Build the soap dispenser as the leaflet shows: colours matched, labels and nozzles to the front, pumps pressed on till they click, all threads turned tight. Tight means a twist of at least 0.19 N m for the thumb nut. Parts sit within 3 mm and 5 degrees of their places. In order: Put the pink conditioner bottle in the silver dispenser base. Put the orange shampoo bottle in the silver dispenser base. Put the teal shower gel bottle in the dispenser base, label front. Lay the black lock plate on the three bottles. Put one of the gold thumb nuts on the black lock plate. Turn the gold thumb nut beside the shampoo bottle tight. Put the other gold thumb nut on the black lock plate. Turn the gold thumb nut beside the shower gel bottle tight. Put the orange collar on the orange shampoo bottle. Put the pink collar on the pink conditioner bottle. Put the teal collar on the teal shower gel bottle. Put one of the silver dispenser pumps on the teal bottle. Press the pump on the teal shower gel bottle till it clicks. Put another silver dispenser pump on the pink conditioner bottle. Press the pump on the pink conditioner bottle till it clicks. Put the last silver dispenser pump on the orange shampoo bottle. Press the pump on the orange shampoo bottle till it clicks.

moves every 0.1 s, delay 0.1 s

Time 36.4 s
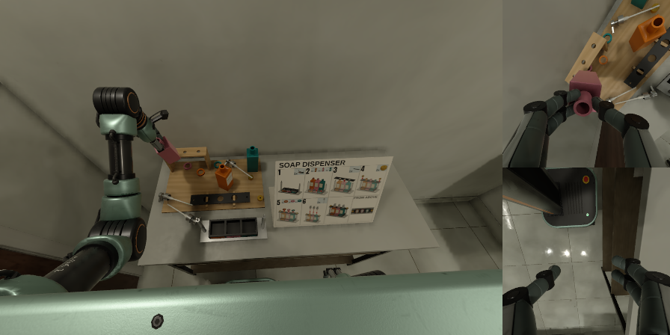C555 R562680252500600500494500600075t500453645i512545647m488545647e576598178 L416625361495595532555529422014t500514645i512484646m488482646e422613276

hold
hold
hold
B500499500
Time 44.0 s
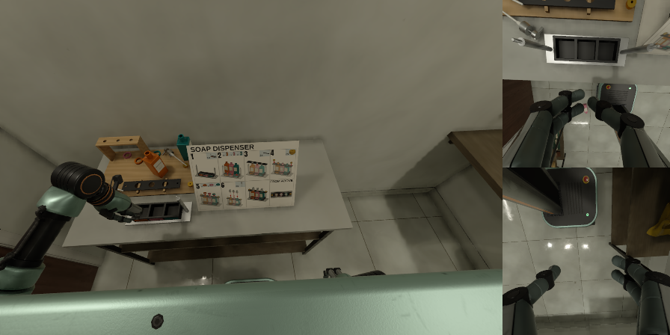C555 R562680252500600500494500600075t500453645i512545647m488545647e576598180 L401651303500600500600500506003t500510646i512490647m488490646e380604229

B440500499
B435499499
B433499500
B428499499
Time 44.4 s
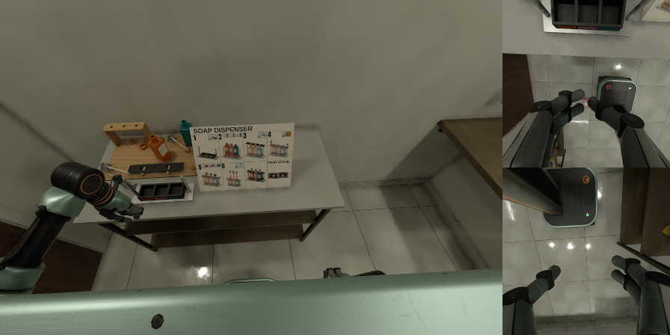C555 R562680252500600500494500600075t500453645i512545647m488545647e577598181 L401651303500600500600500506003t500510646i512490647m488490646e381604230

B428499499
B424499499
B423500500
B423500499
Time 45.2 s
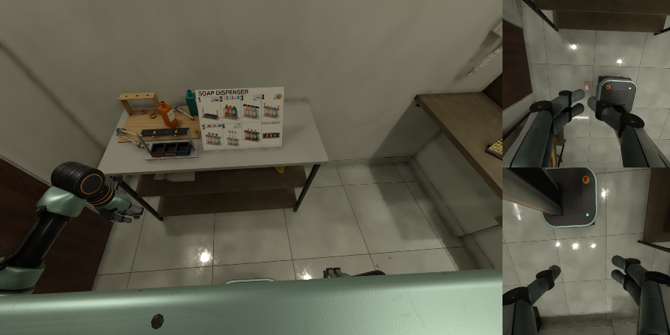C555 R562680253500600500494500600075t500453645i512545647m488545647e576598182 L401651303500600501600500506003t500510646i512490647m488490646e380605232

B427499499
B429499499
B432499500
B435500499
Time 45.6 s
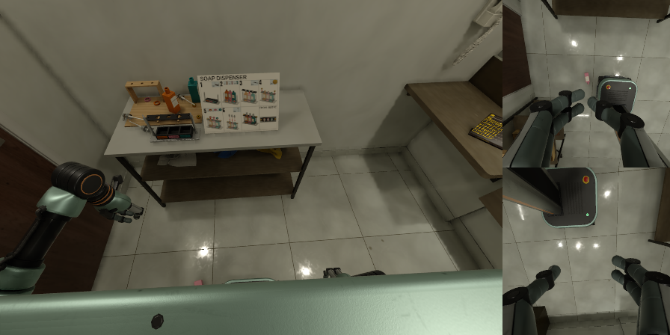C555 R562680253500600500494500600075t500453645i512545647m488545647e576598183 L401651304500600501600500506003t500510646i512490647m488490646e381605232

B438500499
B442499499
B447499500
B453500500
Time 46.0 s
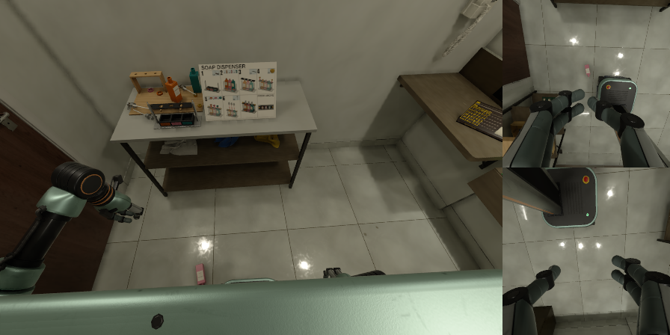C555 R562680253500600500494500600075t500453645i512545647m488545647e577598181 L401651304500600501600500506003t500510646i512490647m488490646e381605230

B457500500
B464500499
B469499499
B476500500
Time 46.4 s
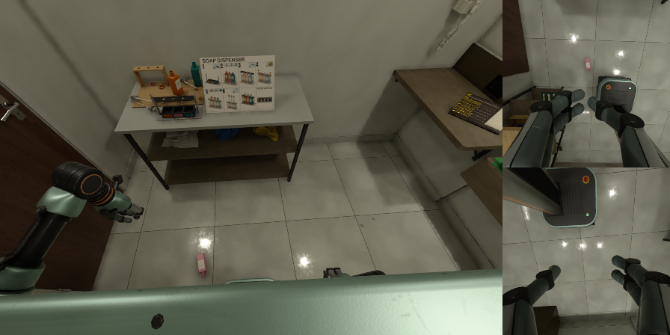C555 R562680253500600500494500600075t500453645i512545647m488545647e577598180 L401651304500600501600500506003t500510646i512490647m488490646e381605229

B481500500
B489500500
B495500500
hold
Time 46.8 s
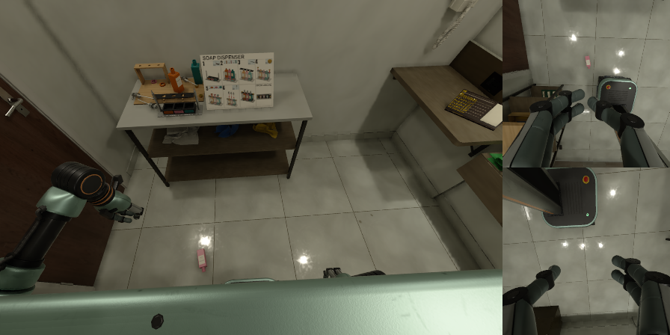C555 R562680253500600501494499600075t500453645i512545647m488545647e577598179 L401651304500600501600500506003t500510646i512490647m488490646e381605229

hold
hold
hold
hold
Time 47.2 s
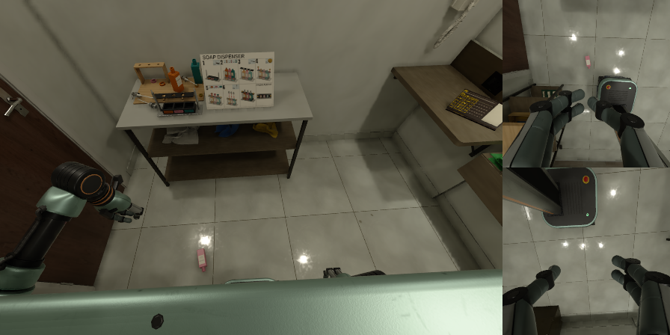C555 R562680252500600500494500600075t500453645i512545647m488545647e577598178 L401651303500600500600500506003t500510646i512490647m488490646e381604227

R510499500t500504500i500497500m500497500 L501501498501504501500t500504500i500497500m500497500
R520500501t500505500i500495500m500495500 L502504499502510502500t500512500i500489500m500489500
R526500502t500505500 L504507499503519504500t500520500i500481500m500481500
R525500501t500505500i500495500m500495500 L506510498505528505500t500525500i500476500m500475500
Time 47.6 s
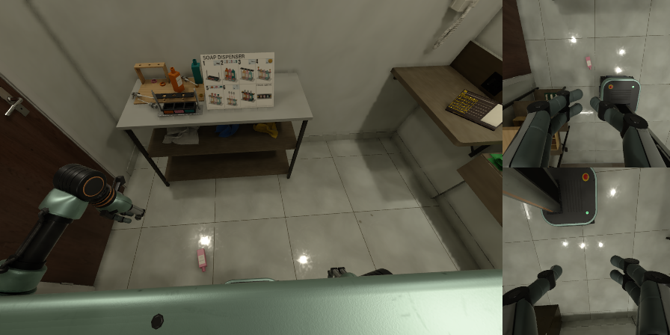C555 R567680253501600500494500600069t500457645i512542647m488542647e586596181 L401652303498600502600502497015t500517646i512484647m488485646e382605227

R516500500t500507500i500495500m500495500 L506513496506533506500t500527500i500473500m500473500
Rt500502500i500498500m500498500 L504514495506535506500m500480500
Rt500508499i500493499m500493499 L503515495506536507500
Rt500499500i500501500m500501500 L502515496506535507500
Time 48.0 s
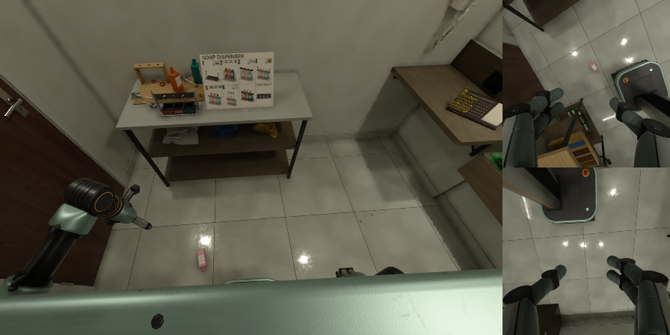C555 R572680253500600500495500600059t500462645i512538647m488538647e601590186 L402658302493599512587512453071t500545646i512457647m488457647e384607220

Ri500501500m500501500 L504515496506535508500
L505514497506536509500
L505514497505535511500i500499500
L505515496504534512500
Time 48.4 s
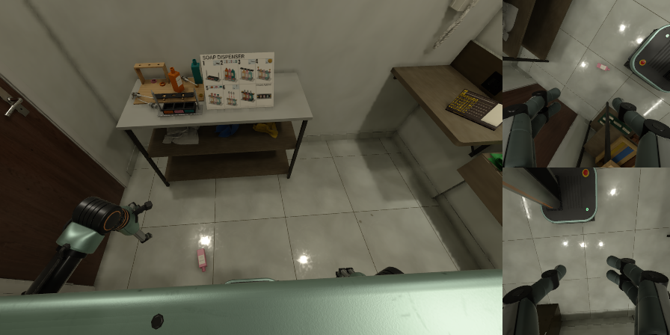C555 R572680253500600500494500600059t500462645i512538646m488538646e601591186 L404664301491597524552526418076t500547646i512455647m488454647e388608211

L504515496504534513500
L504515496504534514500
L504515496504534515500
L504515496504533516500
